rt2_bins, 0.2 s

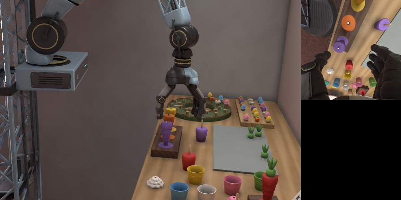R 552 -86 162, 0 0 -100, 97 23 0, 118, tips 0 -74 177, 30 67 178, 0 67 179, -30 66 178. Base. Camera 416 -1494 636, 2 96 -29, 100 -1 3

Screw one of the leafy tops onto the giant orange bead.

0 151 126 124 128 128 128 85 128 132 128 128 123 128 128 123 128 128 123 128 128 128 128
